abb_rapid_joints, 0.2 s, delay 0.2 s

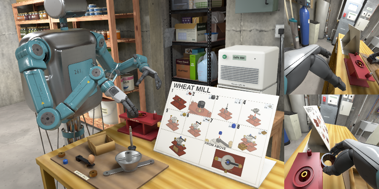R joints 25 17 -42 129 -11 -102 92, 454 -106 138, 35 36 -87, 75 -67 2, 44, tips 15 17 124, 24 77 126, 6 77 125. L joints -11 42 11 131 70 -56 46, 388 215 167, 4 -82 -57, -99 -12 9, 96, tips 15 12 123, 21 -106 124, 4 -106 125. Torso joints 374. Base. Camera 1002 -1079 550, -43 85 -29, 90 43 -7
T_ROB_R: MoveAbsJ [24.6,17.2,-41.9,128.7,-10.8,-102.1,91.7], vmax, fine, tool0;
T_ROB_R: g_MoveTo 44.5;
T_ROB_R: Set_thumb [14.7,17.3,124.4];
T_ROB_R: Set_index [23.7,77.1,125.8];
T_ROB_R: Set_middle [6.3,76.5,125.1];
T_ROB_L: MoveAbsJ [-10.7,41.6,10.9,130.6,70.2,-56.4,46.5], vmax, fine, tool0;
T_ROB_L: g_MoveTo 96.0;
T_ROB_L: Set_thumb [15.1,11.9,123.1];
T_ROB_L: Set_index [21.2,-105.6,124.3];
T_ROB_L: Set_middle [4.1,-106.2,125.3];
Set_torso [373.7];
Set_base [0.0,0.0,0.0];

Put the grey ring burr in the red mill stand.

T_ROB_R: MoveAbsJ [28.4,11.5,-47.4,122.1,-6.9,-96.5,87.6], vmax, fine, tool0;
T_ROB_R: g_MoveTo 29.7;
T_ROB_R: Set_thumb [17.2,43.5,118.2];
T_ROB_R: Set_index [22.0,62.7,123.4];
T_ROB_R: Set_middle [6.3,64.1,122.0];
T_ROB_L: MoveAbsJ [-10.7,41.6,10.9,130.7,70.2,-56.4,46.5], vmax, fine, tool0;
